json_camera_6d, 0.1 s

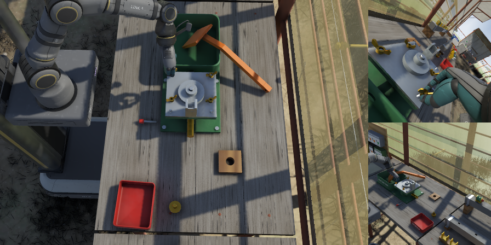R -44 -178 1261, 0 39 92, 3 92 -39, 4, tips 12 26 105, 14 49 106, 6 36 57. Base. Camera 1224, 0 -39 -92
{"arm": {"position": [-0.044, -0.178, 1.261], "rotation": [0.999, -0.032, 0.011, 0.033, 0.921, -0.389], "gripper": 0.004, "thumb": [0.012, 0.026, 0.105], "index": [0.014, 0.049, 0.106], "middle": [0.006, 0.036, 0.057]}, "base": [0.000, 0.000, 0.000]}

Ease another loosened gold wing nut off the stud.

{"arm": {"position": [-0.043, -0.156, 1.247], "rotation": [0.999, -0.031, 0.012, 0.033, 0.921, -0.389], "gripper": 0.000, "thumb": [0.014, 0.038, 0.101], "index": [0.015, 0.039, 0.102], "middle": [0.006, 0.036, 0.055]}, "base": [0.000, 0.000, 0.000]}
